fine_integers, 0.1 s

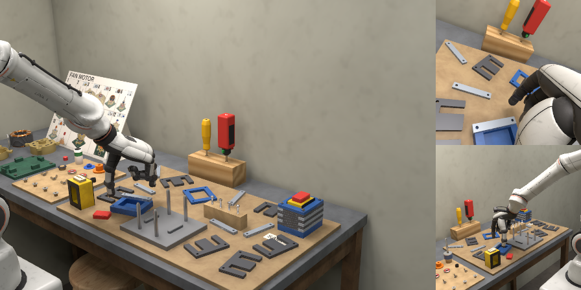R 540 39 879, 6 14 -99, 92 -38 0, 69, tips 21 4 177, 21 128 178, 9 62 105, -14 57 93, -30 55 84. Base. Camera -415 -1049 1496, 73 59 -33, 62 -78 -2
53969,3938,87865,-25359,-16898,-1969,6948,2107,418,17680,2144,12829,17815,891,6164,10545,-1379,5710,9322,-3043,5516,8424,0,0,0

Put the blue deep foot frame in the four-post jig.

53907,3819,87939,-27010,-14780,-1612,6922,2111,417,17680,2146,12841,17815,892,6111,10478,-1396,5723,9277,-3011,5562,8376,13,1,0
